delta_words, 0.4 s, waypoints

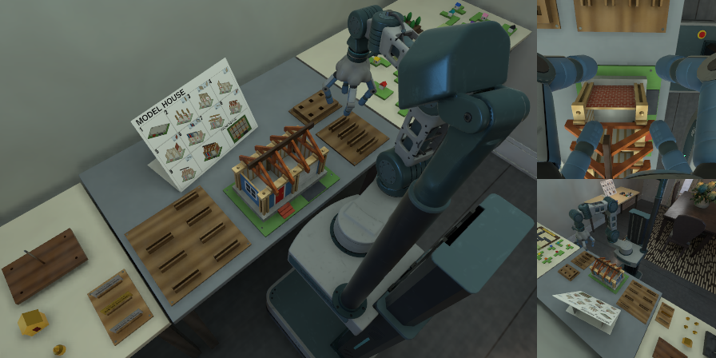R 247 739 812, 0 100 -1, -7 -1 -100, 79, tips 0 -49 157, 49 0 158, 0 49 158, -50 0 157. Base. Camera 1819, 0 82 57, 100 0 0

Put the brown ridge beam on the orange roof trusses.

R right 3 down 7 away 4 tipaway 0 open 1i500500500m500500500r500500500 B500500500
